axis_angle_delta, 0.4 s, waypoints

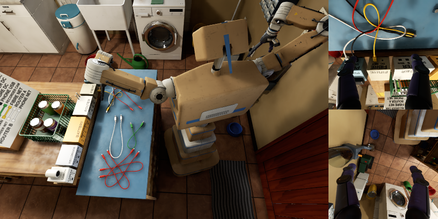R 227 -439 265, 0 0 -100, 0 100 0, 126, tips 0 -74 146, 0 74 147. L 323 609 117, 8 30 -95, -96 28 1, 126, tips 0 76 146, 0 -73 147. Base. Camera -453 344 1077, 47 -9 -88, -24 -97 -3

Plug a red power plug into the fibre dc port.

right position: 0.1 0.0 0.0; rotation: 0.35 -0.94 -0.03 0.1
left position: -0.3 -0.3 -0.1; rotation: -0.01 0.01 -1.00 6.3; gripper: 10.7; thumb: 0.0 -1.4 0.0; index: 0.0 1.2 0.0
base: 0.0 0.0 0.0
